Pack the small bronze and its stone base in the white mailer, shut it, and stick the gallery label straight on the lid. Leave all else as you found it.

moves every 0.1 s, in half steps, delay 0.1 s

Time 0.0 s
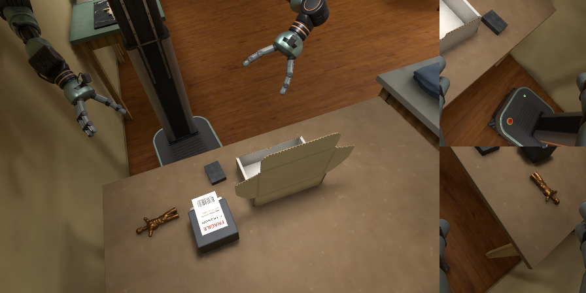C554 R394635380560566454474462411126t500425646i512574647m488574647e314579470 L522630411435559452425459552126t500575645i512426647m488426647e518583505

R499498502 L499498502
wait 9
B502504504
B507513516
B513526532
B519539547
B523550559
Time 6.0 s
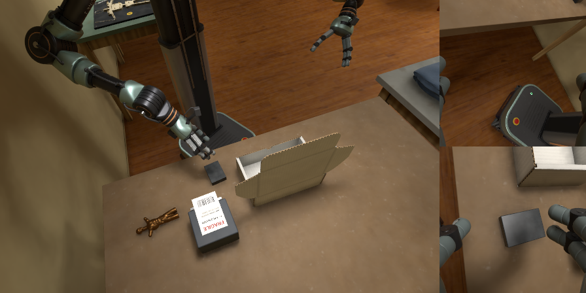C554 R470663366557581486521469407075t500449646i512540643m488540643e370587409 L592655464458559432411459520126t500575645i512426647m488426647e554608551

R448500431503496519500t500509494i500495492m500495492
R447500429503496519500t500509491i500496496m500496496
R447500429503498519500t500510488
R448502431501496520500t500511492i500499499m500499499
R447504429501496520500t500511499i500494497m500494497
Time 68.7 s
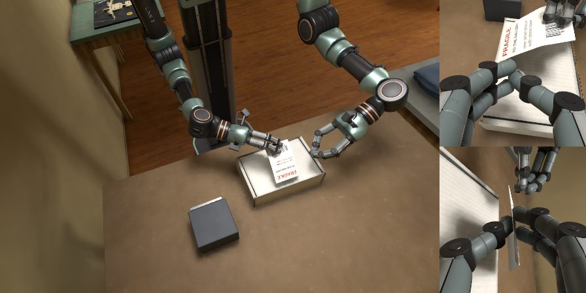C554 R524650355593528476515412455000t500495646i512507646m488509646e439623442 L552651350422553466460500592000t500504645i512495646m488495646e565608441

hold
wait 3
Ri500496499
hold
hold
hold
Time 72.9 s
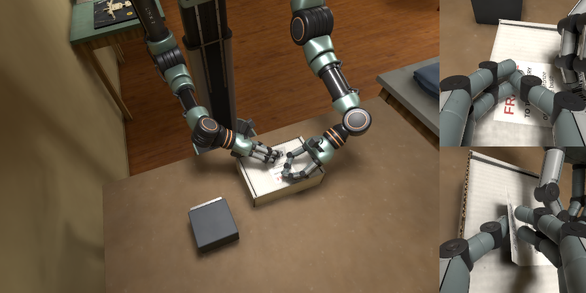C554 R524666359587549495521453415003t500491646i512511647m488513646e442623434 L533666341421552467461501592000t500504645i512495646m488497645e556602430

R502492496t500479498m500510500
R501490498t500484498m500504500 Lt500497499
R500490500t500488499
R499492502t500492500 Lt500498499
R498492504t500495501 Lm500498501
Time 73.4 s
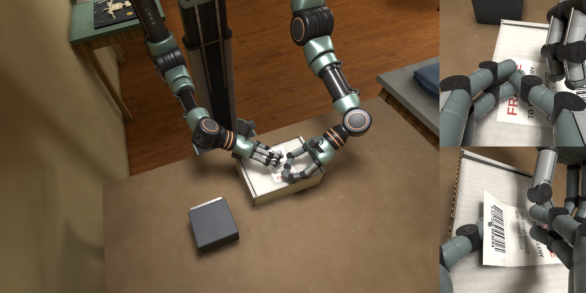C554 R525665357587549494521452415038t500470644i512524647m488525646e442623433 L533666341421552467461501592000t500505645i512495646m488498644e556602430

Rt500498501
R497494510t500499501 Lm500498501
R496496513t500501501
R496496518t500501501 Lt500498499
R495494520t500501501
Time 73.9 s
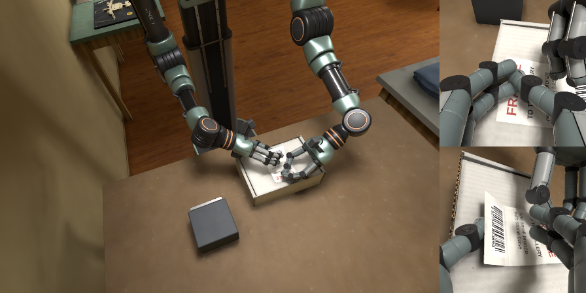C554 R524664358587549494521452415038t500470645i512525647m488525646e442623433 L532666341421552467461501592000t500505645i512495646m488498644e556602430

R494494517t500503501
R496498513t500504500 Lm500498502
R497500512t500504500
R496498513
R496496513
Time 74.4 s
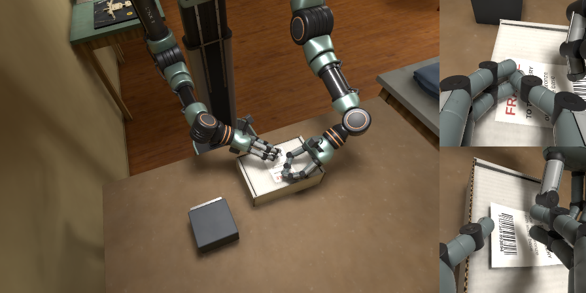C554 R523663362587549495521452415035t500473646i512525647m488525646e441623437 L532666341422552466461501592000t500505645i512495646m488497644e556602430

R497498512
Lt500499499
hold
R500498500 L499512506
hold
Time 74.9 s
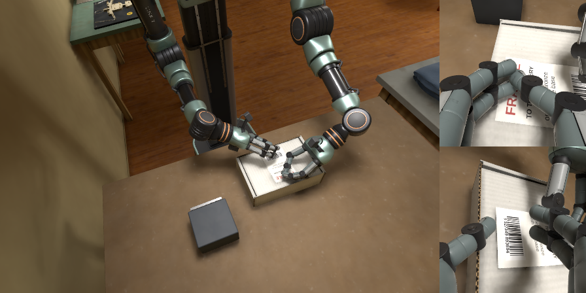C554 R523663364587549495521452415033t500474645i512525647m488525646e441623440 L532666341422552466461501592000t500505645i512496646m488497644e556602430

hold
hold
hold
R500500500
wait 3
R494496499
R486492497
R469490491
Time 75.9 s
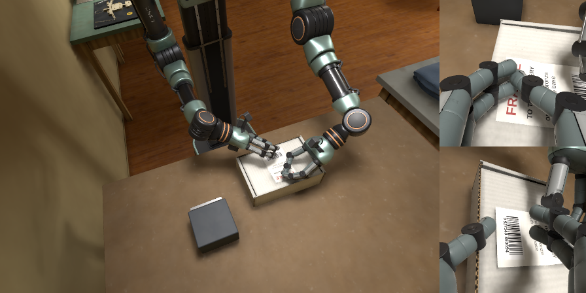C554 R522663364587549495521452415033t500474645i512525647m488525646e441623439 L532666341421552466461501592000t500505645i512496646m488498644e556602430

R454490484
R443496475
R443504467 L498510508
R454518466 L497508510
R467526468 L496506509
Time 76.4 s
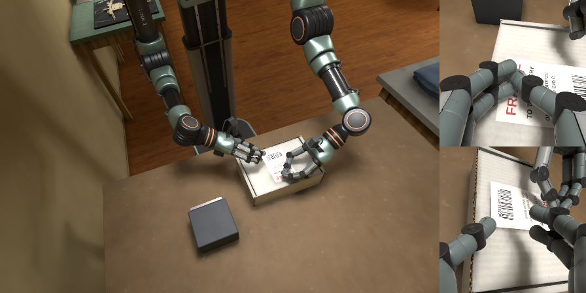C554 R510662358587549495521453415033t500474645i512525647m488525646e430624435 L532666341422552466461501592000t500505645i512496646m488497644e556602430

R483524480 L484506505
R493518492 L471506504m500498501
R498510499499500502500 L460506500
L457506497
Rt500497501 L464504496
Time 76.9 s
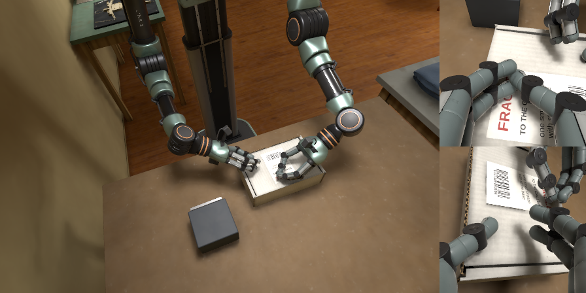C554 R507666355587548495521453415031t500477645i512525647m488525646e427623430 L527666341422553467461501592000t500505645i512496646m488497644e553604431

R499508497 L478504500
Rt500496501 L501504507
L518504513
L534506517
Rt500495501 L545506518
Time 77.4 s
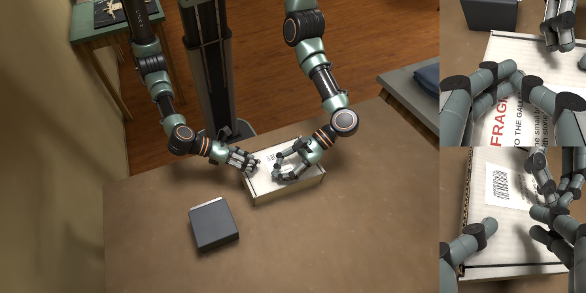C554 R507666354588548495521453414031t500476645i512525647m488525646e427623430 L526666342422552467461501592000t500505645i512496646m488496645e551605431

L551506518
Rt500495502 L548506519
Rt500495502 L540506524501498503500m500499501
Rt500494502 L529506532499500506500
L512506544497500510500t500498500m500500501
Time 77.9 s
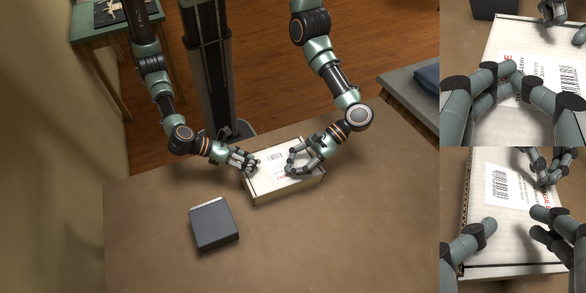C554 R507666354588548495521453414032t500476645i512525647m488525646e427623430 L536666346421551466461500592000t500505645i512496646m488495645e557606434

L496508549496500513500m500501500
L480508541497500512500
Rt500494501 L470506525498500508500t500498499
L461506507
Rt500493502 L455504496m500502500
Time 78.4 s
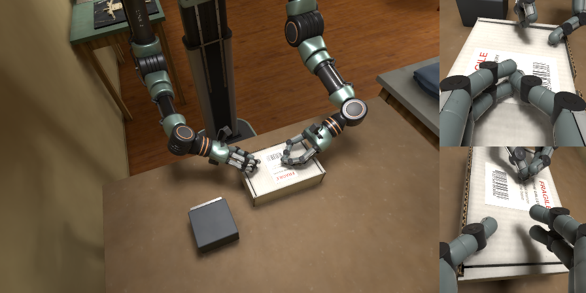C554 R507666354587548495521453414032t500476645i512525647m488525646e427623429 L533666354417542464460500592000t500504645i512496646m488495646e555612444

Rt500493502 L454504489
L456504490
Rt500493502 L459504493499500502500
L461504503498500504500
Rt500493502 L469504523497500510500
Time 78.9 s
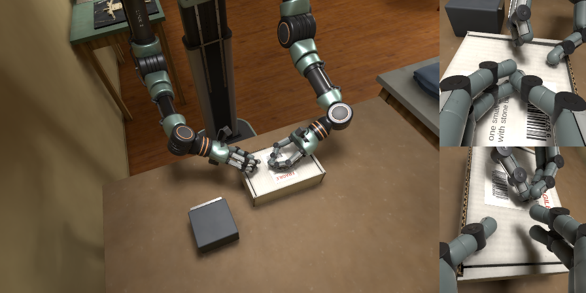C554 R507666354587548495521453414032t500475645i512525647m488525646e427623429 L522666352416541464461501592000t500505645i512496646m488496645e549613443

L479506539496500513500
Rt500493501 L491506547496500513500
Rt500493501 L504504542497500512500
L521502535498502508500
Rt500492502 L537502525
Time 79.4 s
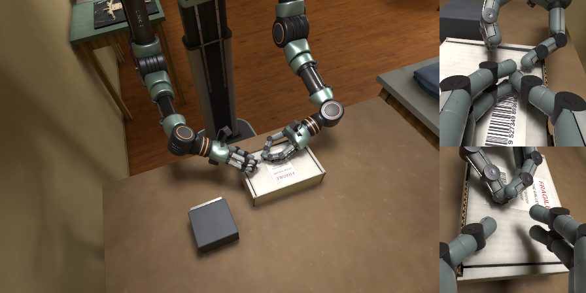C554 R507666354588548495521453414033t500475645i512525647m488525646e427623429 L519666360413531462460500592000t500505645i512496646m488495646e546617450

L543502517
L544502515
L543502517
Rt500488501i500504500m500504500 L541502516
R498510504t500478500i500512500m500512500 L530500512t500501500i500499500m500498500
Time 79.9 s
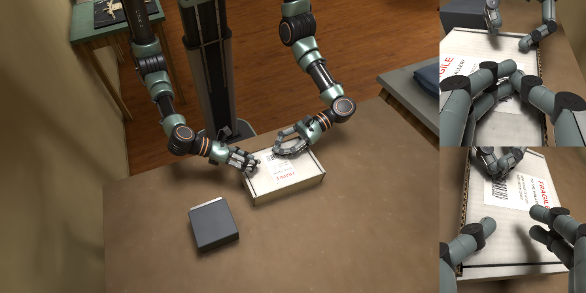C554 R507666354588548495521453414033t500474645i512525647m488525646e427623429 L529667364412530463461500592000t500505645i512496646m488496646e552617453

R498508504t500484501i500504500m500504500 L521498508t500504500i500497500m500497500
R493494505503502504500t500476500i500509500m500509500 L513490504502500496500t500514501i500487501m500487501
R484478505505502503500t500475500i500506500m500506500 L515474505504500493500t500521501i500479501m500477501
R469450500508504502500t500477499 L532450507503500488500t500525500i500475500m500473500
R453428495508506502500t500487499 L551432509504500487500i500482500m500481500
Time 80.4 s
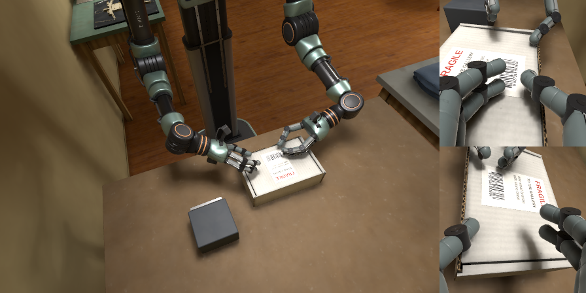C554 R505662354587549495520455413066t500452645i512536647m488536646e425623430 L535663365413534463461500592022t500521646i512481647m488481647e555618455

R439422492508506502500t500506501 L566428510506500487500m500491500
R432426489509506500500t500513501 L578428509506500487500m500497500
R435438488509504500500t500514501 L579436507504500491500t500501500
R444450491506504501500 L574444507504500493500
R459464493504502500500 L565454508501500494500
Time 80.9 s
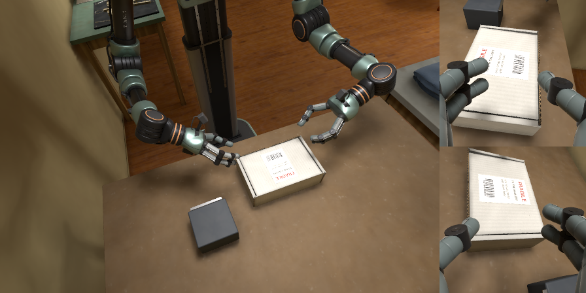C554 R490645351586551495517463409062t500458646i512537647m488537646e407619426 L553647367418545465461500592050t500534645i512468647m488467647e565617459

R473476496 L550466507501500494500
R487488500 L530480506
L516488503
R499500502 L505496503
hold
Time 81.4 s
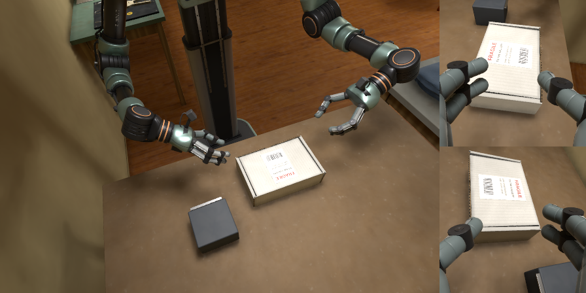C554 R485641350586551495516464408060t500460646i512537647m488537646e398615423 L562641368419548465461500592050t500534645i512468647m488467647e573614459

hold
hold
hold
hold
R498498504
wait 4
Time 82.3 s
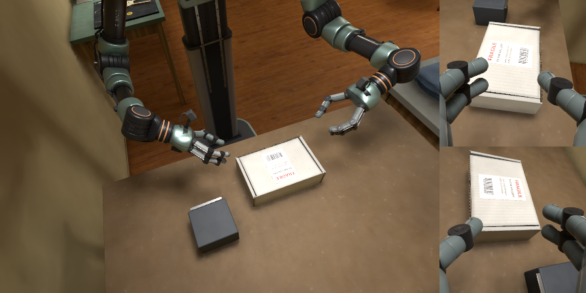C554 R485641350586551495516464408060t500460646i512537647m488537646e397615423 L562641368419548465461500592050t500534645i512468647m488467647e573614459

R501498503
hold
hold
R499498502
hold
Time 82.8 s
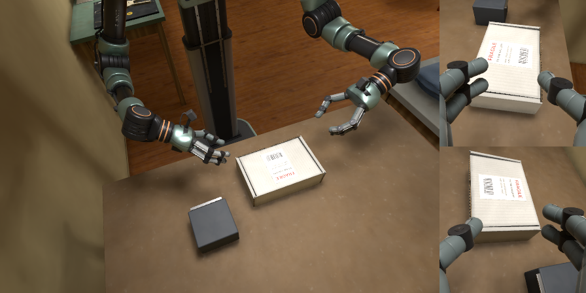C554 R485641350586551495516464408060t500460646i512537647m488537646e398615424 L562641368419548465461500592050t500534645i512468647m488467647e573614459

done
